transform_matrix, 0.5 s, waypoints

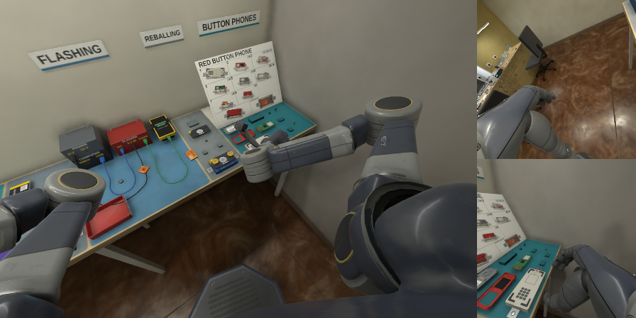R 486 -269 130, 60 -10 -79, 21 -94 28, 50, tips 15 14 124, 24 80 126, 6 80 126, -10 40 66, -21 39 60. L 114 464 252, 2 1 -100, 77 -64 1, 96, tips 15 12 123, 21 -106 124, 4 -106 125, -13 -107 122, -28 -104 102. Base. Head -19 52. Camera 104 -25 592, 59 -20 -78, -32 -95 0
right matrix: 0.770 0.207 0.603 0.486 0.332 -0.938 -0.102 -0.269 0.545 0.279 -0.791 0.130; gripper: 0.050; thumb: 0.015 0.014 0.124; index: 0.024 0.080 0.126; middle: 0.006 0.080 0.126; ring: -0.010 0.040 0.066; little: -0.021 0.039 0.060
left matrix: 0.635 0.772 0.019 0.114 0.772 -0.635 0.011 0.464 0.021 0.008 -1.000 0.252; gripper: 0.096; thumb: 0.015 0.012 0.123; index: 0.021 -0.106 0.124; middle: 0.004 -0.106 0.125; ring: -0.013 -0.107 0.122; little: -0.028 -0.104 0.102
base: 0.000 0.000 0.000
head: -0.329 0.900

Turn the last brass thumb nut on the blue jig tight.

right matrix: 0.754 0.245 0.609 0.468 0.413 -0.898 -0.151 -0.309 0.510 0.366 -0.778 0.141; gripper: 0.051
left matrix: 0.635 0.772 0.019 0.114 0.772 -0.635 0.010 0.464 0.020 0.009 -1.000 0.252
head: -0.327 0.901
